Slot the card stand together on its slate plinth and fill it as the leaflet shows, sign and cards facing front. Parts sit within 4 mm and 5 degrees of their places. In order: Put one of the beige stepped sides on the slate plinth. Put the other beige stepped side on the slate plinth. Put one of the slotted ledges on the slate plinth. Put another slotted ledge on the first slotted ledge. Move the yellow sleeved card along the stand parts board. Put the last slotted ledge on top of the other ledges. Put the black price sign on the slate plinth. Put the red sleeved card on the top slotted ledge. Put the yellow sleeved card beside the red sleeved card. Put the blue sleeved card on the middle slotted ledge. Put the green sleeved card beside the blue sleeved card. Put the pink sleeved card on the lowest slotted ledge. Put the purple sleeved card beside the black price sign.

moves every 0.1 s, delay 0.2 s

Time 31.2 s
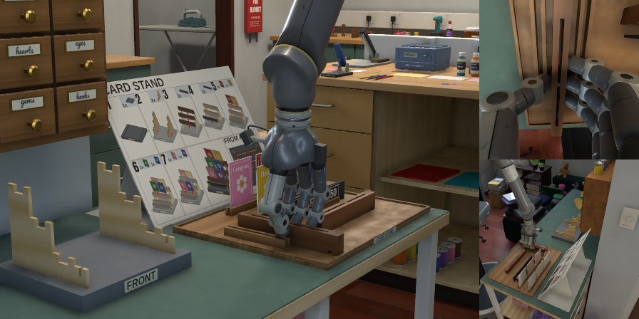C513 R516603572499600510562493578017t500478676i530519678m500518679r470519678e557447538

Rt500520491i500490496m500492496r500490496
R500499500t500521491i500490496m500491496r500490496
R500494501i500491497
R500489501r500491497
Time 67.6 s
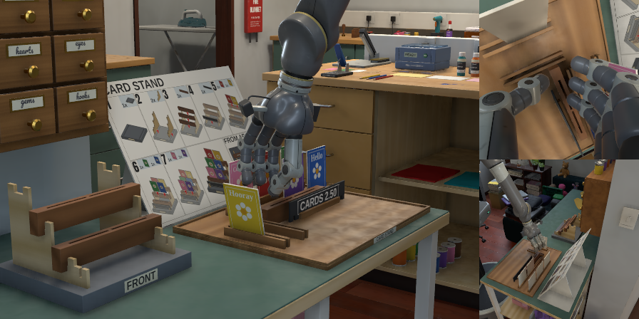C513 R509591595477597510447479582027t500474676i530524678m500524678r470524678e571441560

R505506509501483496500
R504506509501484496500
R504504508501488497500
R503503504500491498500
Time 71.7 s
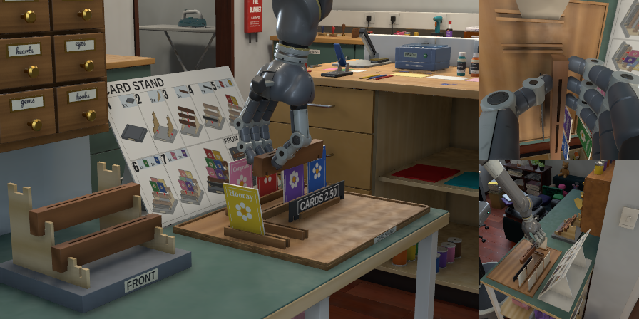C513 R505575595481598506422481560014t500480675i530518677m500518678r470518678e579437558

R458497472
R458498473501500501500
R457499473
R458498473501500502500
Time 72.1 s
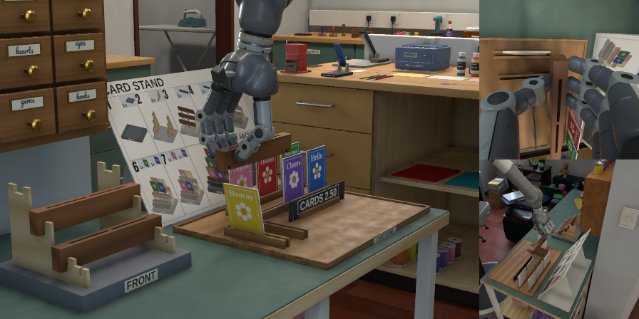C513 R487572582480598507422480560014t500480675i530518677m500518678r470518678e570440553

R459496472e480512491
R460495471501499502500
R461493470
R462490468501500501500
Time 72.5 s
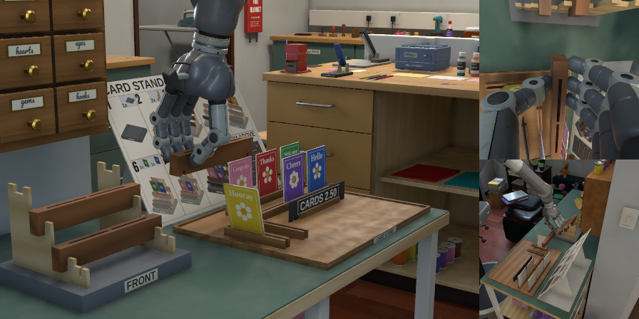C513 R469571570479597508423478559014t500480675i530518677m500518678r470518678e560446548

R463487467501500502500
R464486467501500502500
R464486469
R462488470501500501500
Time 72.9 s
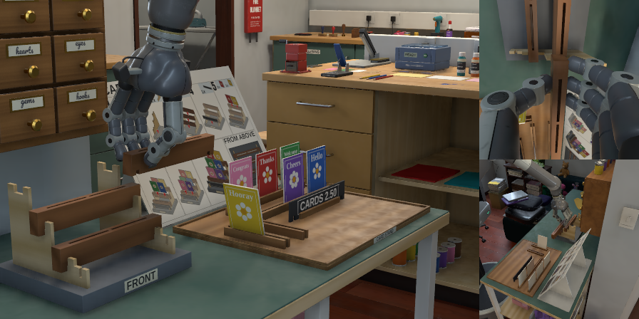C513 R452567556477597509423476559014t500480675i530518677m500518678r470518678e552451541

R460492472502500502500
R458496472
R457499474
R458501477501500502500
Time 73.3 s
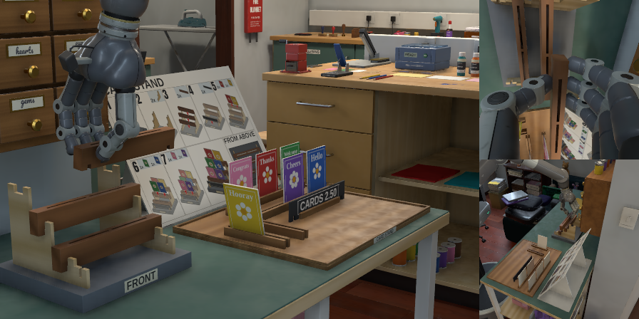C513 R434562543476596511423474559014t500480675i530518677m500518678r470518678e542462534

R467506483
R478510489
R489507496
R497502499
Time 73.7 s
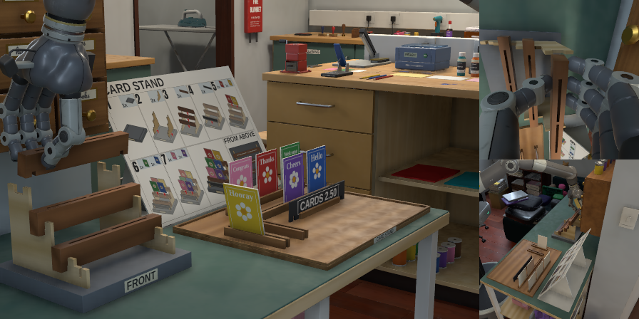C513 R418564533475596512424473559014t500480675i530518677m500518678r470518678e532478530

hold
hold
hold
R501501501
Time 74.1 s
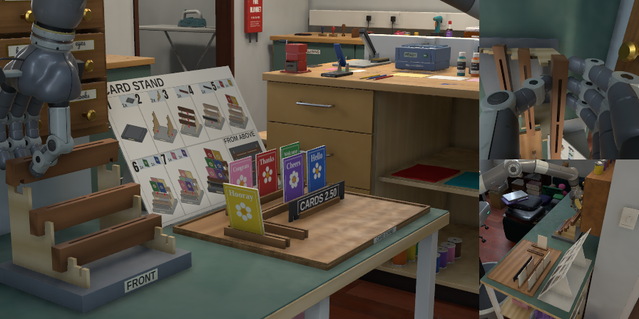C513 R417565533474596512424472559014t500480675i530518677m500518678r470518678e531479529

R501503501
R501504501
R500505501
R500505500
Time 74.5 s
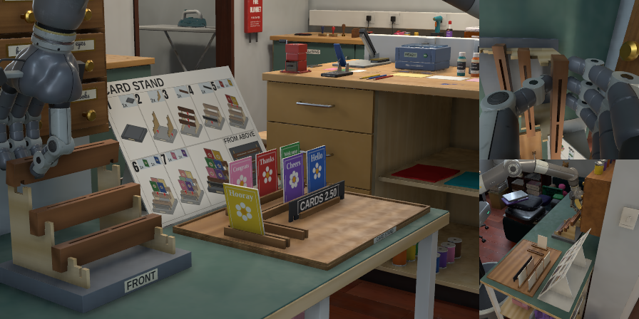C513 R417566533474596512424472559014t500480675i530518677m500518678r470518678e531479530

R501505500
R501503499
R501501499499500499500
R501502500498500497500
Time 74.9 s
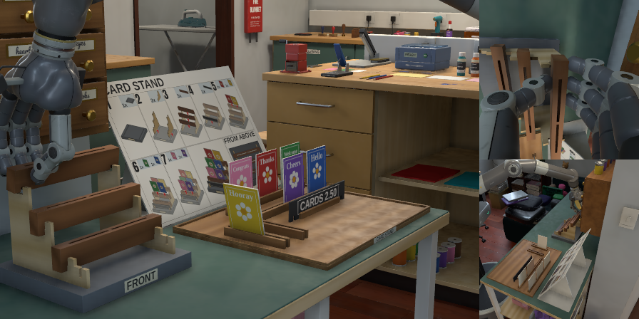C513 R417569533474596512424472559014t500480675i530518677m500518678r470518678e531480529

R500503501497500495500
R498505501496500494500
R498505502496500494500
R499505502497500496500
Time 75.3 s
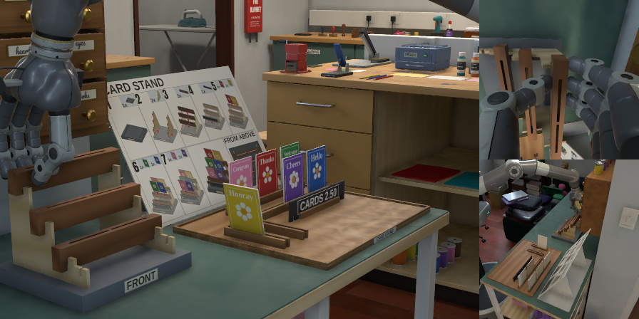C513 R417569533478597509423477559014t500480675i530518677m500518678r470518678e529483531

R499503501
hold
hold
Rt500510496i500495498m500494498r500494498
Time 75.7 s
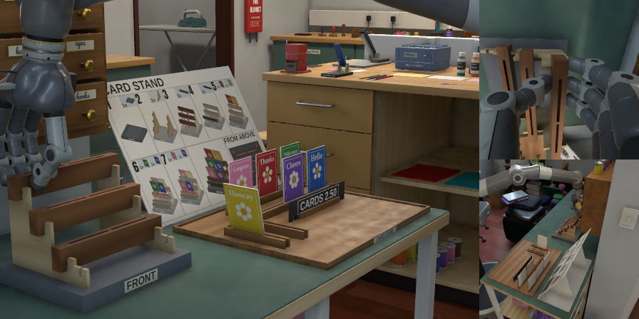C513 R416571533484599505422484560014t500480675i530518677m500518678r470518678e526491533

Rt500499500i500499500m500499500r500499500
Rt500498500i500501500m500501500r500502500
Rt500498500i500503500m500503500r500503500
Rt500497500i500504500m500504500r500504500
Ri500504500m500504500
Ri500502500r500503500
Rt500498500i500501500m500502500
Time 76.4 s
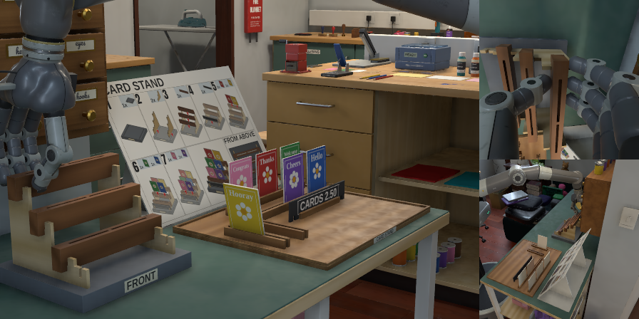C513 R416571533484599505422484560022t500477675i530522678m500522678r470521678e526492533

Rt500498500i500501500r500502500
hold
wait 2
R501485498
R504472498t500504500i500497500m500496500r500495500
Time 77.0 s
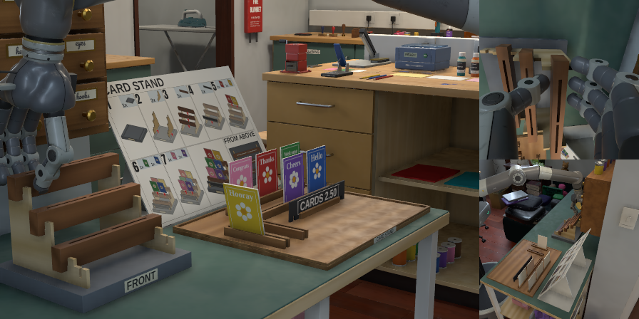C513 R416571533483599505422484560027t500474676i530524678m500524678r470524678e526492533

R514473502i500496500m500495500
R524484508t500504500m500495500r500495500
R530489512t500504500i500496500m500496500r500496500
R535497514t500501500i500501500m500499500r500499500
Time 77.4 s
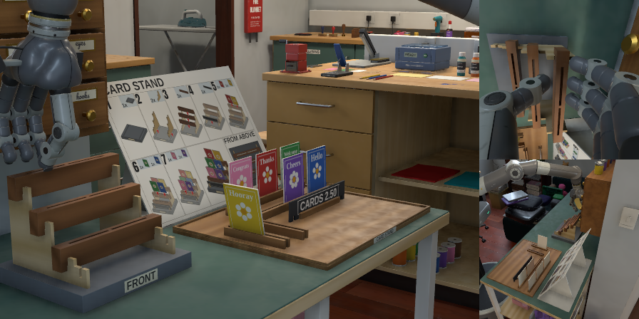C513 R422562534483598505422484560019t500477676i530521678m500520678r470520678e531479533

R540505517t500505498i500498499m500497499r500497499
R544510520501500499500t500501500i500501500m500499500r500499500
R547511523t500506498i500497499m500497499r500496499
R547511524t500510497i500494499m500495498r500494498
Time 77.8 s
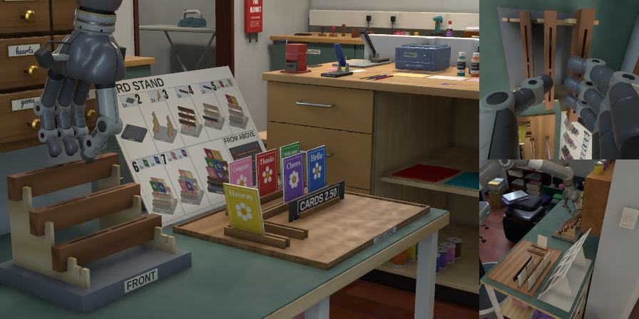C513 R439563542483598505422483560013t500481675i530520677m500517678r470517678e543460537

R546511525501500499500t500512496i500493499m500493498r500493498
R546511526t500496502i500503501m500502501r500502501
R545511527t500493503i500502502
R544511527
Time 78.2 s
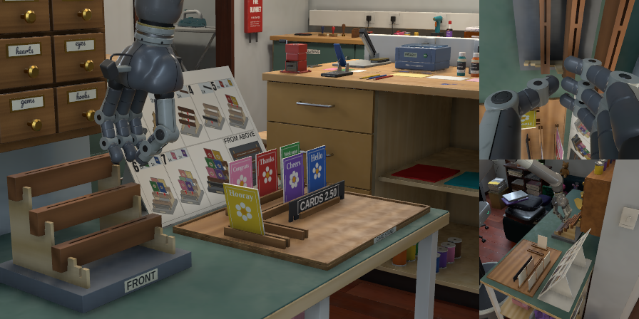C513 R460568553483598507422482560000t500489672i530515677m500513676r470512677e556448541

R543511528501500499500
R543510529
R542510530501500498500
R541510532
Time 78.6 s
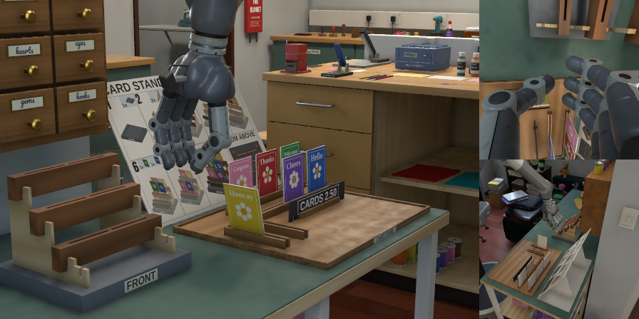C513 R479573565483598507422482559012t500482675i530517678m500517678r470516678e566442546

R540510532501500499500
R541510533
R540509534
R539509535
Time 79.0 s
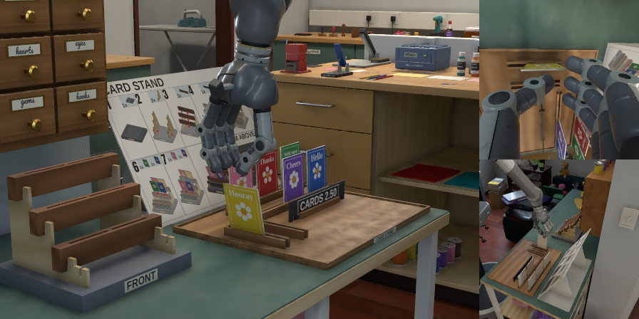C513 R497577580484598509421482559012t500481675i530517678m500517678r470516678e573438551

R538508537501500499500
R538508537
R537509537501500500500
R535509538
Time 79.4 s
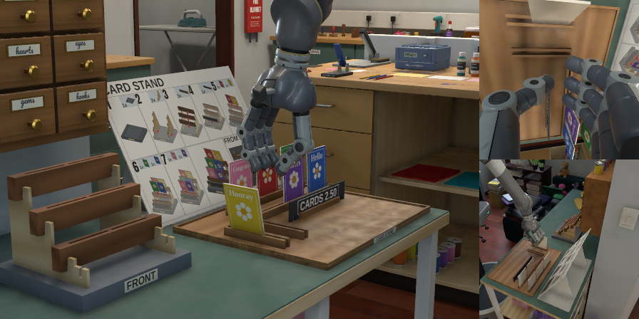C513 R515581596485598509421482559012t500481675i530517678m500517678r470516678e580437558

R532510539501500500500
R530512539501500499500e510506526
R528514538501500499500
R519519529
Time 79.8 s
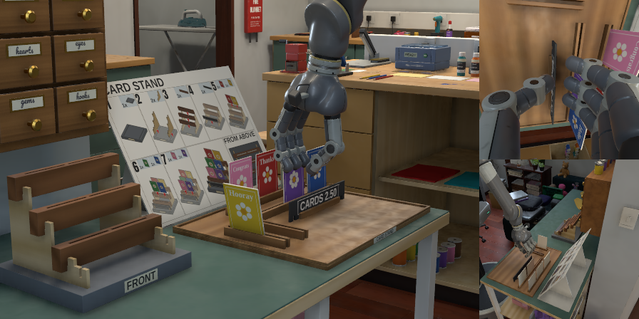C513 R529586613485598510421481558012t500481675i530517678m500517678r470516678e585438569

R508523516
R501517506
R500506502
hold
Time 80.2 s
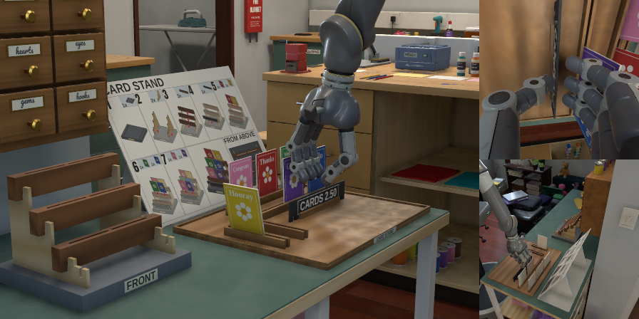C513 R534594622485598510421482558012t500481675i530517678m500517678r470516678e584443578

hold
hold
hold
R500507500
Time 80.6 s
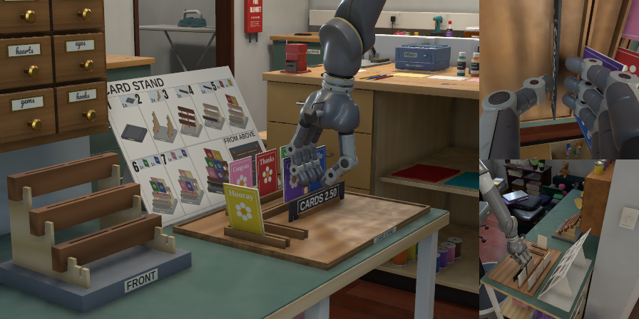C513 R534594622485598511421481558012t500481675i530517678m500517678r470516678e584443578

R500514500
R499516500
R500513500501500500500
R501507499
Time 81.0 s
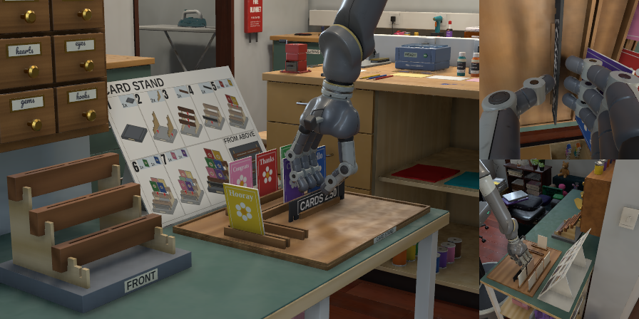C513 R534599622485598511421481558012t500481675i530517678m500517678r470516678e581446581

R500502500
hold
Rt500503500i500495499m500496500r500496500
Rt500504500i500494499r500495500
Ri500495500m500495500r500495500
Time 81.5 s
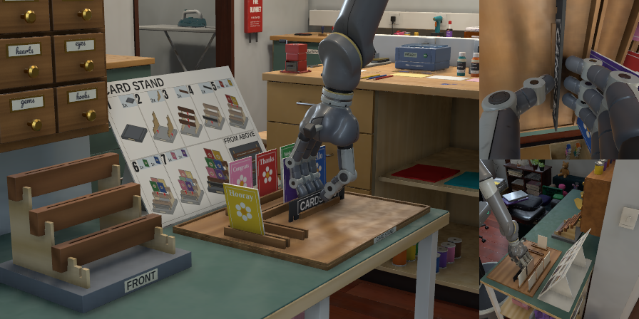C513 R534601622485598512421481558012t500482675i530516678m500516678r470516678e580447581

Rt500504500i500496500m500495500r500495500
Rt500504500i500496500m500495500r500495500
Rt500501500i500495500m500495500r500495500
Rt500501499i500499499m500500499r500499499
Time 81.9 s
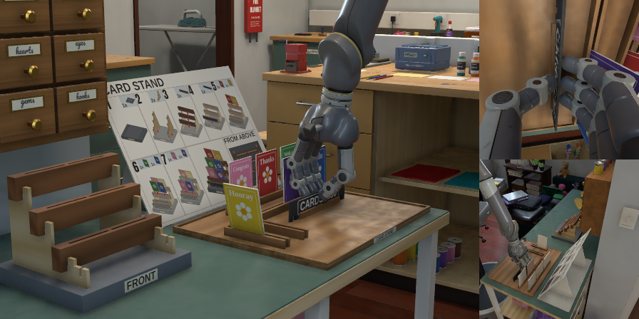C513 R534601622485598512421481558002t500486676i530511678m500511678r470510678e580447581

Rt500506497i500498498m500498498r500497498
Rt500511495i500497498m500497498r500496497
Rt500511495i500496498
R500499500m500496499r500495498
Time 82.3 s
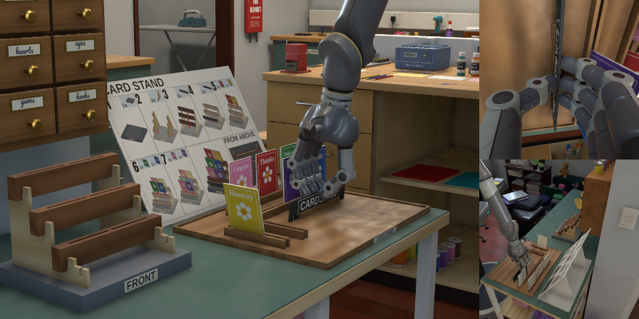C513 R534601622485598512421481558000t500486675i530510677m500510677r470509678e580447581

R500494500i500495498
R500489500
R500488500
R500490500
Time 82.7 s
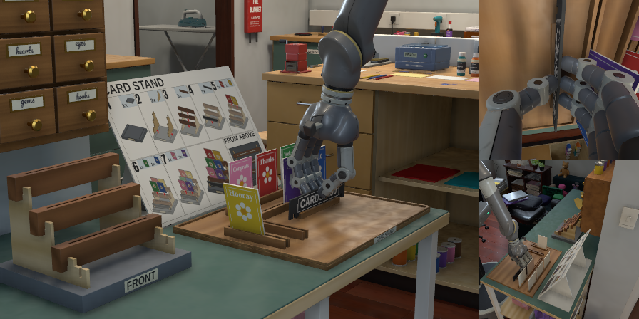C513 R534598622485598512421481558000t500487675i530510677m500510678r470509678e581445580

R500494500
hold
hold
hold
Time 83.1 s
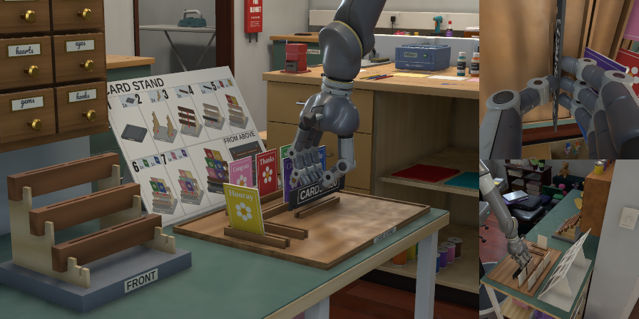C513 R534596622485598512421481558000t500487675i530510677m500510678r470509678e582444578

R499496487
R498493472
R497492459
R496495452
R493497449500501500500
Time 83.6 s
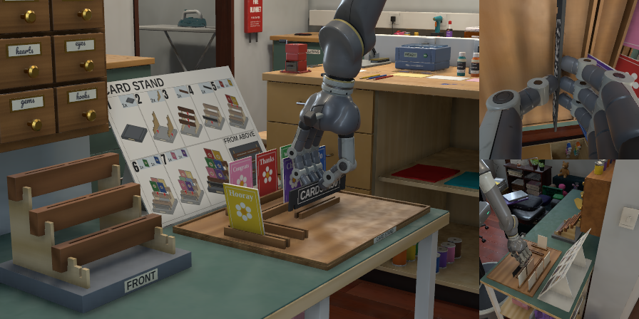C513 R534594614485598512421481558000t500487675i530510677m500510678r470509678e582440571

R491498448
R489499449500500500500
R487500450e492497472
R484500452e493498475
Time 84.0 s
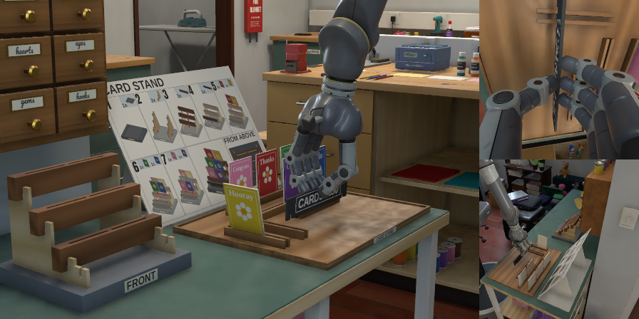C513 R530592591485598512422480559000t500487675i530510677m500510678r470509678e578437556

R481499454e492499472
R477497454500500501500e491500470
R474496454e491501471
R471496457e490503473
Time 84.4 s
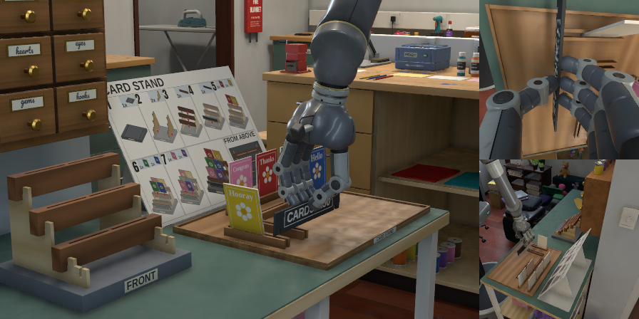C513 R523592570484598512422480559000t500487675i530510677m500510678r470509678e575436543

R468496460e490505476
R464495463e488507479
R461495466e486509482
R458496470500500501500e483511485
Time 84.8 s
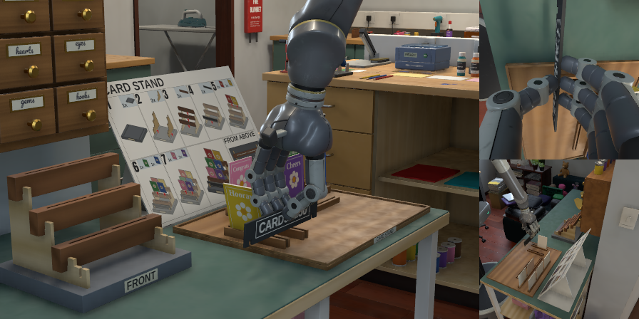C513 R509590551484598513422480559000t500487675i530510677m500510678r470509678e570438531

R456497473e481513487
R453496476e480515490
R452496479500500501500e479517491
R451496482e478518492
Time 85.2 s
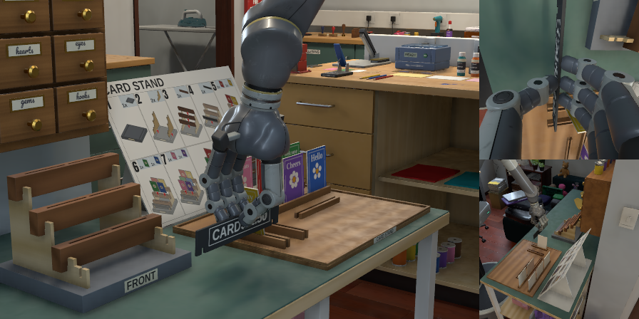C513 R490588538484598513422479559000t500487675i530510677m500510678r470509678e561444525

R451497484e476520494
R451497487e476522495
R452498489e477524496
R462501492e480522497
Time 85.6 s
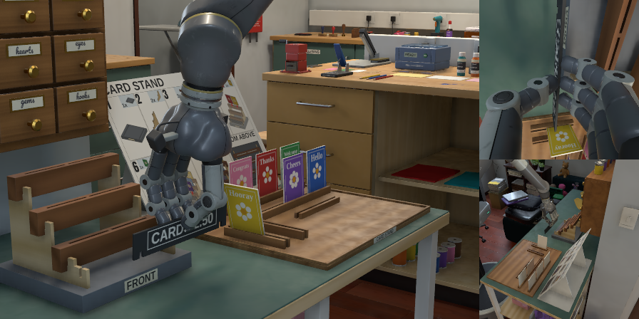C513 R468587530484598513422479559000t500487675i530510677m500510678r470509678e551454522

R475506495e485517497
R488505498e492509499
Re499502500
hold
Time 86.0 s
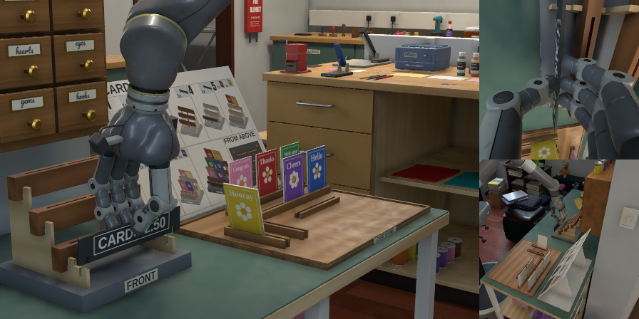C513 R453588527484598513422479559000t500487675i530510677m500510678r470509678e544461521

R500499500500500501500
hold
hold
hold
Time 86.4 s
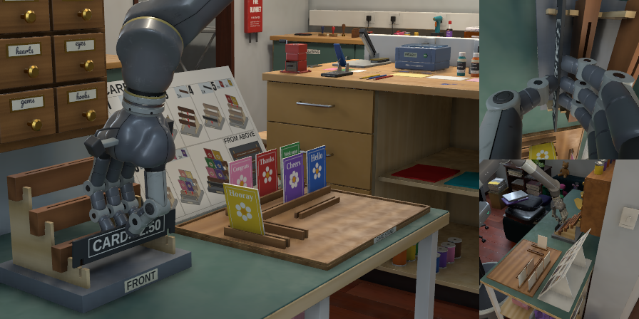C513 R453588527483598513422478559000t500487675i530510677m500510678r470509678e544461521

R501503501501500500500
R501507502
R500508501
R500506501
R500505500
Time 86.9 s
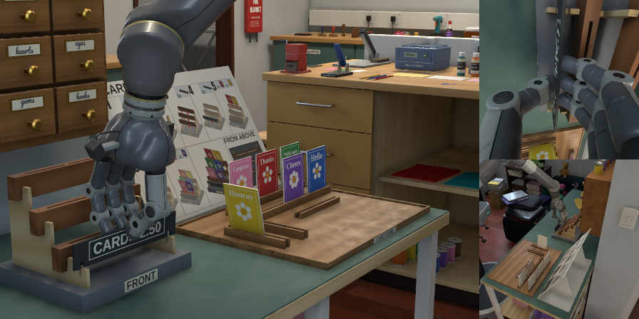C513 R453590527483597514422478559000t500487675i530510677m500510678r470509678e543462520

R500504500
R500503500501500502500
R501502500503500504500
R501503499505500505500
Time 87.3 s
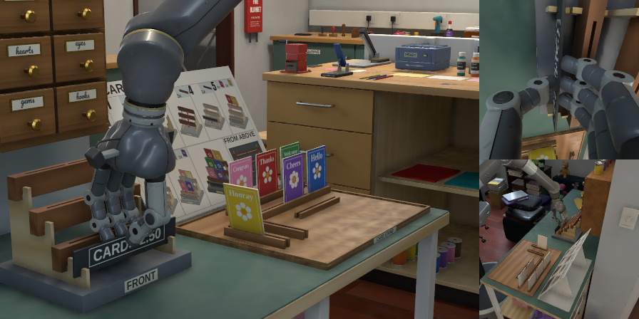C513 R453592527482597514422477559000t500487675i530510677m500510678r470509678e543463520

R500503499505500506500
R500502499503500504500
R501500500501500502500
R500500501
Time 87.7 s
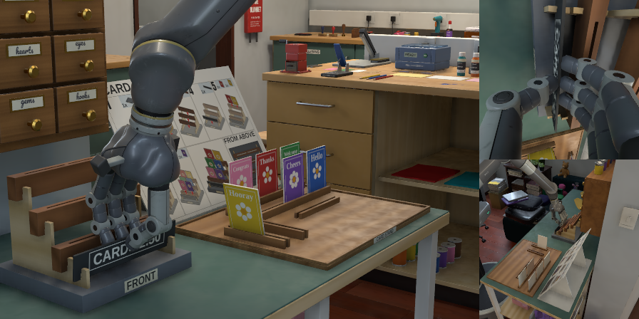C513 R453594527475595520424468557000t500487675i530510677m500510678r470509678e545463514

Rt500509497m500495498
R500500500501500500500t500507498i500497499m500496499r500496499
R501501500503500504500t500502499i500499499m500499499r500499499
R501503499506500508500t500499500i500501500m500501500r500501500
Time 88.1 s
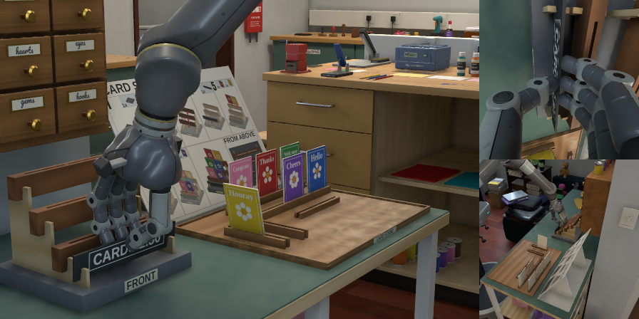C513 R453594527474594520425467557000t500487675i530510677m500510678r470509678e545463513

R502504499507500509500t500498500i500501500m500502500r500502500
R502503499507500509500t500500499m500500499r500500499
Rt500499500i500501500m500501500r500501500
R501500499502500502500t500498500i500502500m500502500r500502500
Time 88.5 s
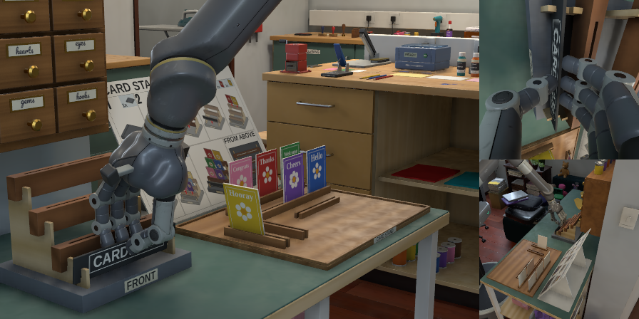C513 R453595527466590527428457554003t500485675i530511678m500511678r470511678e548463504

Rm500502500
R500500500t500498500
Rt500500499i500502500m500502500r500503500
Rt500500501i500502500m500502500
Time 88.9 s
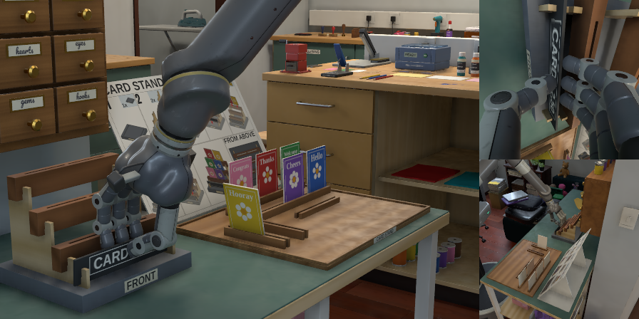C513 R454595527461587530431451553007t500483675i530513678m500513678r470513678e550464498

Rt500499501i500502500
hold
Rm500501500
hold
R501498501t500499500i500501500m500501500r500501500
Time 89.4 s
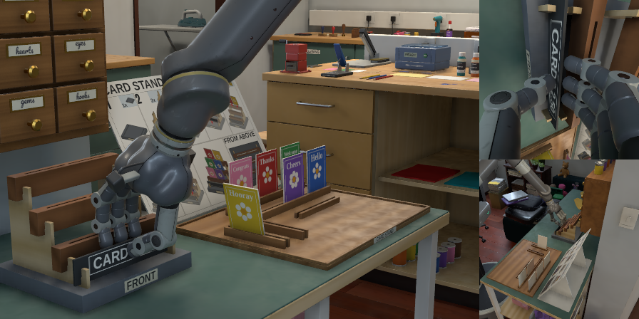C513 R454595527461587530430451552010t500482676i530515678m500515678r470516678e550464498

R504487505499500500500
R507476511498499500500
R514477525495499500500
R520484538493499500500
R521490543492499501500
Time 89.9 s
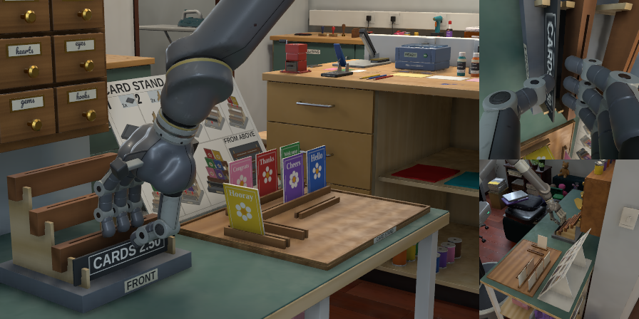C513 R456588530461588528430452553011t500482676i530516678m500516678r470516678e553456505

R521492542492499501500
R519494539493499500500e510483551
R516495536493499499500e509488546
R514495534494499500500e510491545
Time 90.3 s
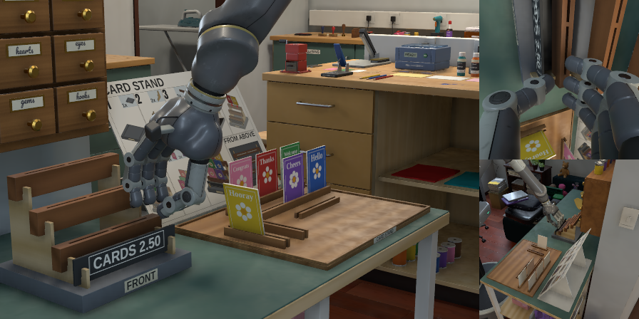C513 R465584549459590518430457557012t500481676i530516678m500516678r470516678e558447527

R513495533494499500500e513492545
R514494533494499500500e514494543
R514494532494499500500e516496541
R514494533494499500500e517497540
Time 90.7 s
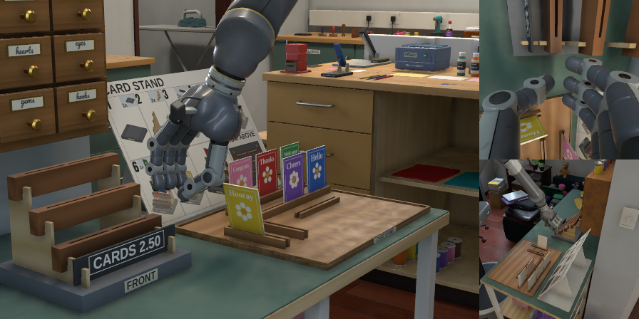C513 R472582563459591509429462560012t500481676i530516678m500516678r470516678e563443546

R514493534494499500500e518498538
R517493537493499500500e519499536
R520493541492498500500e520500533
R522493544492498501500e520501532
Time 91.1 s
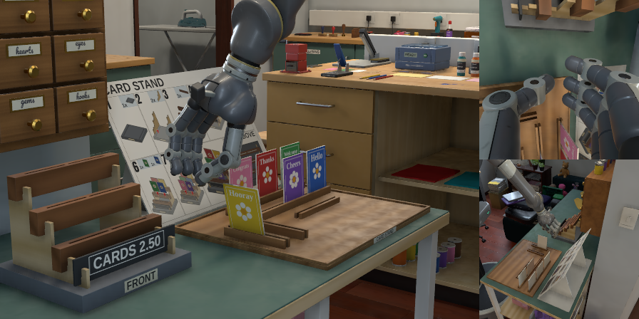C513 R478579578459591501428467562012t500481676i530516678m500516678r470516678e571442562

R524494545492499501500
R525495545492499500500
R524495545491498500500
R524495545491498500500
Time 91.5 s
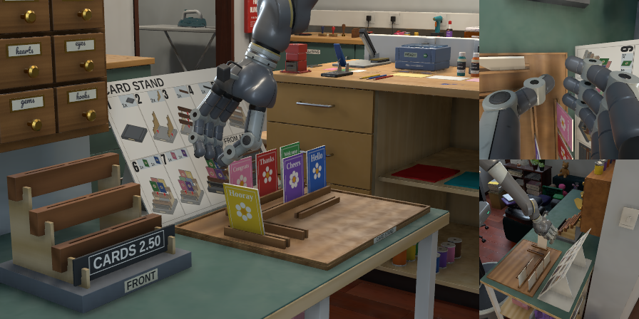C513 R488576597458590490427474564012t500481676i530516678m500516678r470516678e580443575

R524496545492499501500
R524496546492499501500
R523496545492499500500
R521497545492499500500
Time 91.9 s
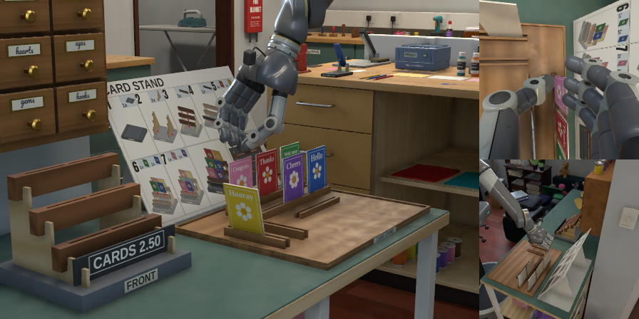C513 R499573617458588478426481565012t500481676i530516678m500516678r470516678e587448588

R520497544492498500500
R517502536494499500500
R510511522496500500500
R504513509
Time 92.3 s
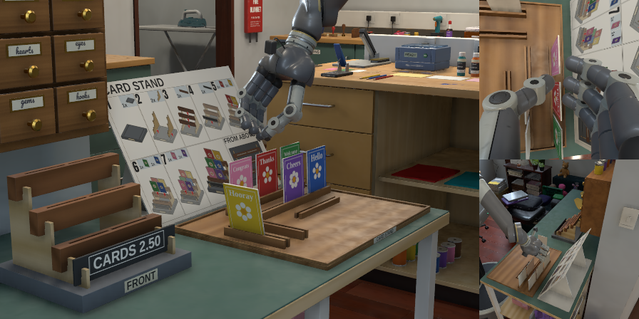C513 R508572636458585467425488565012t500481676i530516678m500516678r470517678e590456600

R501507503
hold
hold
hold
